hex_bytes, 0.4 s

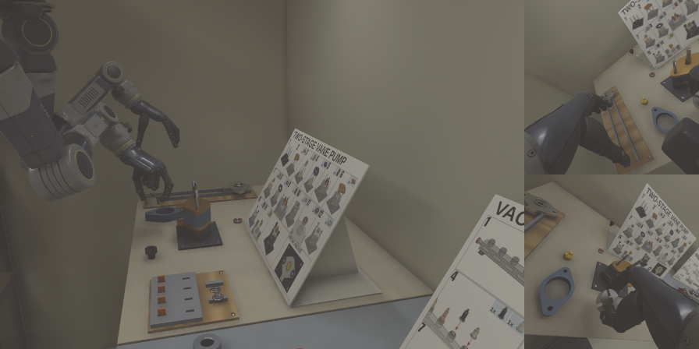R -297 356 1072, 0 100 0, 100 0 -6, 38, tips 15 20 124, 24 73 125, 5 74 125, -10 42 56, -22 42 51. L -324 255 1262, 1 100 -1, -97 0 -23, 96, tips 15 9 124, 21 -102 126, 4 -102 125, -12 -103 122, -28 -100 104. Base. Camera 1308, -1 27 96, 100 2 0

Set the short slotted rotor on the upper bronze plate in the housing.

76795561E80980540DC19800800800800800800800800800800800800800800800800800800800800800028800800800800800800800800800800800800800800800800800800
